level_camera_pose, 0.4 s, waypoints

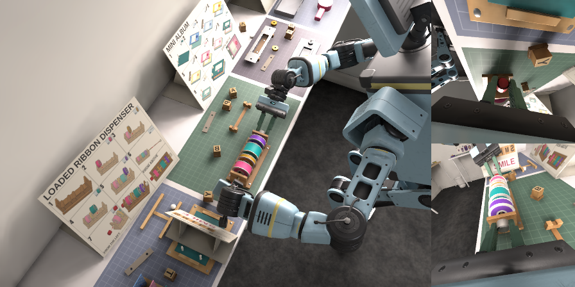R 160 1182 829, -38 47 -79, -90 1 44, 24. L 46 1181 598, 6 80 60, -86 -26 44, 25. Base. Camera 1235, -1 84 55, 100 1 0
R540795457462547421410501544024 L512795399506580560414474544025 B500500500

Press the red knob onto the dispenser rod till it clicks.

R540795457462547421410501544000 L513796405506580560414474543000
